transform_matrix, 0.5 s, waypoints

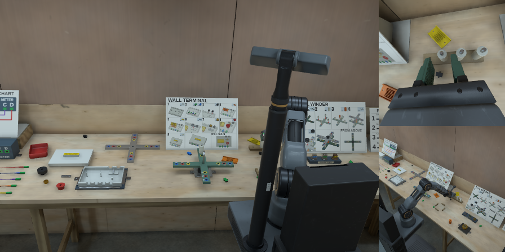R 661 -157 101, 78 -1 -63, -2 -100 0, 38. Base. Camera -862 573 978, 88 -16 -45, -17 -99 4
matrix: 0.627 -0.020 0.779 0.661 -0.014 -1.000 -0.014 -0.157 0.779 -0.002 -0.627 0.101; gripper: 0.038
base: 0.000 0.000 0.000

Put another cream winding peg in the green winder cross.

matrix: 0.627 -0.020 0.779 0.709 -0.014 -1.000 -0.014 -0.156 0.779 -0.002 -0.627 0.045
